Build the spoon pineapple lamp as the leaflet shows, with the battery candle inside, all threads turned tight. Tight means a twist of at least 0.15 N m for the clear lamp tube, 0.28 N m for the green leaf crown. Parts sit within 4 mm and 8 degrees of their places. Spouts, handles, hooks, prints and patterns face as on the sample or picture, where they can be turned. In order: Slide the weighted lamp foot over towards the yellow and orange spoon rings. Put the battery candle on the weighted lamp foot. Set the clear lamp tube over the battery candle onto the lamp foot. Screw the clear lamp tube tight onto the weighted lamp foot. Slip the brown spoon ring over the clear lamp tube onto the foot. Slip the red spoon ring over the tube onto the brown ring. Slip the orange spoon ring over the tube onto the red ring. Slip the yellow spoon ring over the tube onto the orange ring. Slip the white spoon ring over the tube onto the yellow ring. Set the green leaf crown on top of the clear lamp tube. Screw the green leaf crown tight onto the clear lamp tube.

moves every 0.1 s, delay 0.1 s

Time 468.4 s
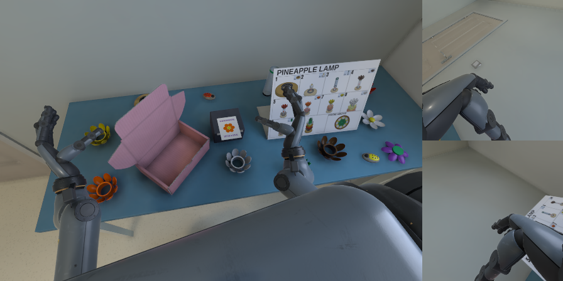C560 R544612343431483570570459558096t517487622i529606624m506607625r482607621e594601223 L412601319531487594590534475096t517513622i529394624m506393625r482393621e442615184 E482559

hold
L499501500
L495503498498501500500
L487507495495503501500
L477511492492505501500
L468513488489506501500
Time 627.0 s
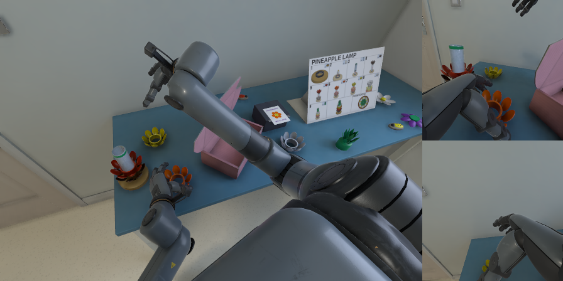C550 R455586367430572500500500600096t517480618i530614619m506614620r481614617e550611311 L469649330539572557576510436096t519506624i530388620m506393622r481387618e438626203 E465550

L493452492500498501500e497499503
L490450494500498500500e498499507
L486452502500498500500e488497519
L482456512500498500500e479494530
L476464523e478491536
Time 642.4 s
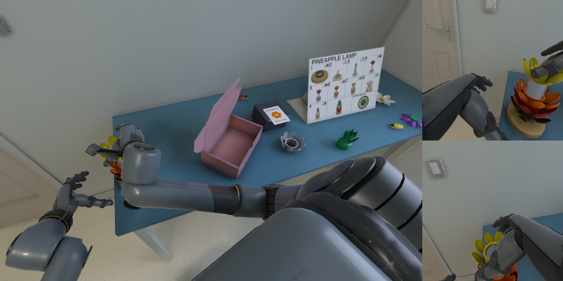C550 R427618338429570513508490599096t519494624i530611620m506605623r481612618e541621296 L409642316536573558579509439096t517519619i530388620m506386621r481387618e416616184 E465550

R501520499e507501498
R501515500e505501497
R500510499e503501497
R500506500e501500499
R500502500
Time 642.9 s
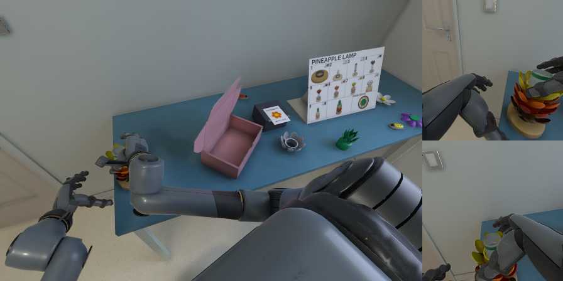C550 R427626337429570513508490599096t519494624i530611620m506605623r481612618e544621294 L409642316536573558579509439096t517519619i530388620m506386621r481387618e416616184 E465550

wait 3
Rt500502500m500498500
Rt501500500m500499500
Rt500499500i500501499m500501500r500501499
Rt500498500i500502499m500502500r500502499
Ri500503498m500503500r500503498
Rt500498500i500504498m500503500r500504498
Rt499491496i501508494m500508497r499509494
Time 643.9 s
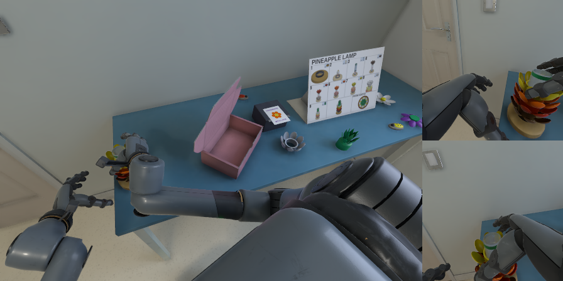C550 R427627337429570513508490599096t519491623i530613619m506607623r481614617e544621293 L409642316536573558579509439096t517519619i530388620m506386621r481387618e416616184 E465550

Rt499485493i502513490m500509495r499512491
Rt498481491i501510492m500511493
Rt499481487i501509493m500516488r499506495
Rt499485489m500513490r499505496
Ri500503497m500509492
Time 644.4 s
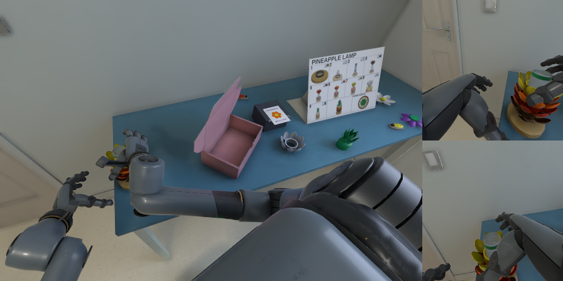C550 R427627337429570513508490599096t517471614i531627609m506622615r480627607e544621293 L409642316536573558579509439096t517519619i530388620m506386621r481387618e416616184 E465550

Rt500497497
Rt500499498r500501499
hold
Rt500501500i500499501m500499501r500499501
R506494499t500506505i499494506m500494506r501493506
R515485497t500509509i499489510m500488510r501488510
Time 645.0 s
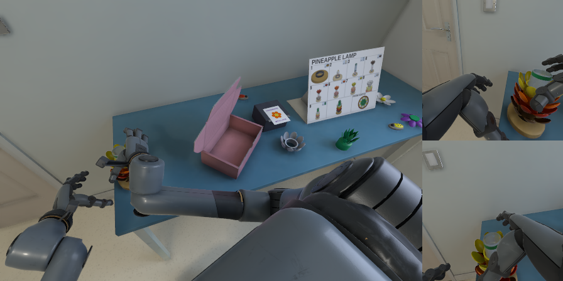C550 R427627337429570513508490599096t517464607i532629606m506631607r480630604e544621293 L409642316536573558579509439096t517519619i530388620m506386621r481387618e416616184 E465550

R523477500500502500500t500512509i499488510m500488510r501488509
R528471506500505499500t500512507i498487509m500488509r501488509e512498502
R529467515500507498500t500511505i499492505m500495504r501495504e507496507
R529466524500507498500t500507503i499494503m500494503r501495503e504495510
R530466530500507498500m500496502e502495512
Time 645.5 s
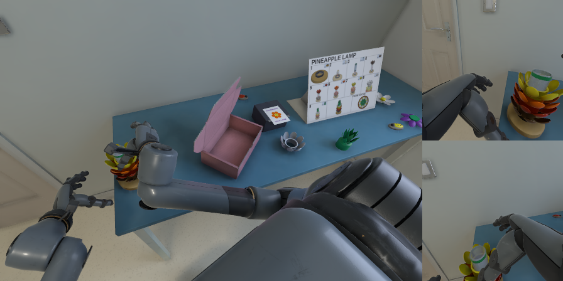C550 R439614340431570517514490598096t517479618i530613620m506615620r481614617e549621294 L409642316536573558579509439096t517519619i530388620m506386621r481387618e416616184 E465550

R531468531500507497500t500496498m500498500r500497501e502494514
R533468532500507497500t500494498i500496502m500498501e502492515
R534470531499507497500t500496498i500499501m500499501e503492514
R535471531500507497500t500500499e504492513
R536473531500507498500t500505502r500499501e505491513
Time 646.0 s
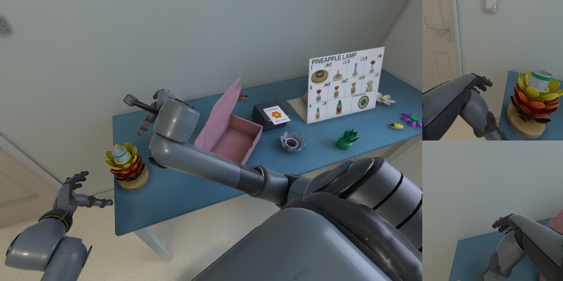C550 R456597357437574525526490596096t517478618i529609622m506611622r482611618e551617301 L409642316536573558579509439096t517519619i530388620m506386621r481387618e416616184 E465550

R537475531500507498500t500504502r500500501e506491513
R539476530500507498500e507491512
R541477530500507498500e508491510
R542479529499507498500r500500499e509491509
R543482528499507498500e511491507
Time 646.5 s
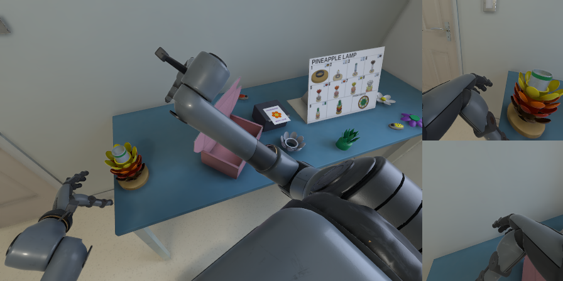C550 R477584373443576532537489592096t517482620i529610621m506611623r482611619e555612307 L409642316536573558579509439096t517519619i530388620m506386621r481387618e416616184 E465550

R545484527500507498500e513492505
R547487525500507498500e514494502
R548490523500507498500e514495500
R550493521500507499500e516496497
R552497518500508499500e517498494
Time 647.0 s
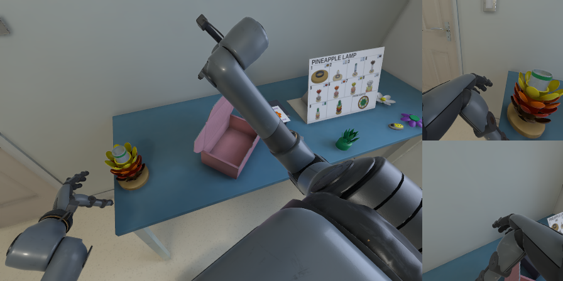C550 R502576387450578537548489587096t517483620i529610621m506611623r482611618e561609309 L409642316536573558579509439096t517519619i530388620m506386621r481387618e416616184 E465550

R552501514500508499500e517500489
R553505511500508499500
R553510508500508500500
R553516503500508500500
R551520498500509500500
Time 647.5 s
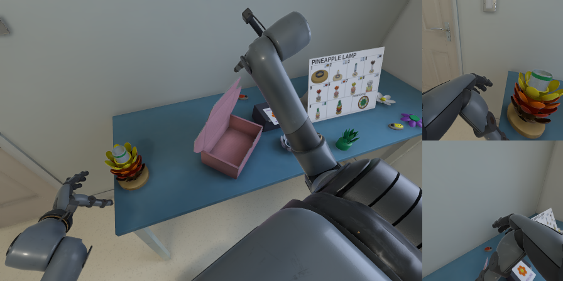C550 R533578395457579544561489579096t517483620i529610621m506611623r482611618e572610300 L409642316536573558579509439096t517519619i530388620m506386621r481387618e416616184 E465550

R548523494500509500500
R546528490501508500500e512511461
R543531486501508501500e509511456
R540534481501509501500e504511453
R536535479501508501500
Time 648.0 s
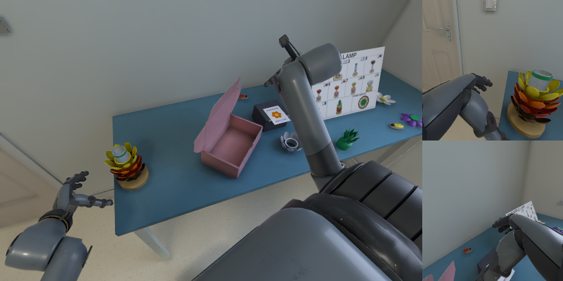C550 R556591391462578550571490570096t517483620i529610621m506611623r482611618e576615283 L409642316536573558579509439096t517519619i530388620m506386621r481387618e416616184 E465550

R533537476501508501500
R530539474501508501500
R526539473501508501500e487504450
R524541471501509501500e495495448
R521541470501509501500e506486448
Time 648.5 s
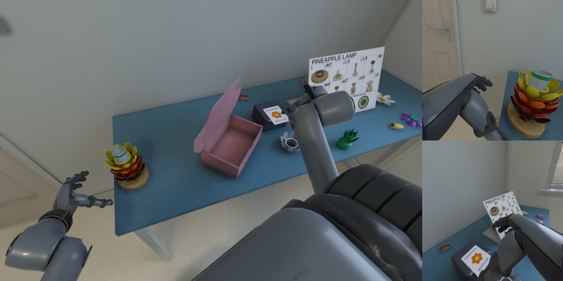C550 R574611378469576557581490558096t517483620i529610621m506611623r482611618e572619256 L409642316536573558579509439096t517519619i530388620m506386621r481387618e416616184 E465550

R518542469501508501500e510481451
R515540471501508501500e506481458
R510535475501508501500e501485469
R505530484500507501500e501490482
R501523494500505500500e503496495
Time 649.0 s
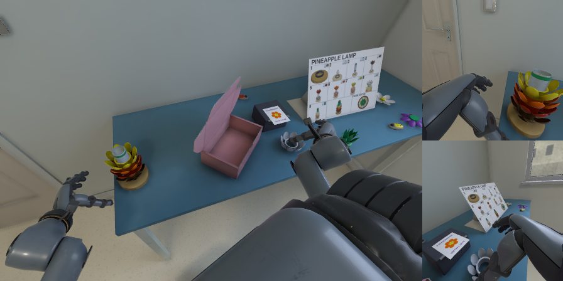C550 R583633362478574563590490543096t517483620i529610621m506611623r482611618e574610232 L409642316536573558579509439096t517519619i530388620m506386621r481387618e416616184 E465550

R500513500500503500500e503499501
hold
hold
hold
hold
